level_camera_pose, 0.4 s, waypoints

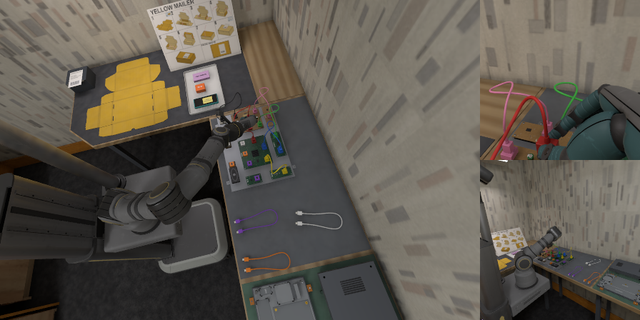R -58 786 535, -4 70 71, 99 -7 13, 1, tips 15 29 104, 14 47 105, 5 38 53. Base. Camera 903, -11 91 39, 99 12 0
R486697384496570571599493513001t500500500i500500500m500500500 B500500500

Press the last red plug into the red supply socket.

R486711386490564576599501513000t501516494i502484493m500500501
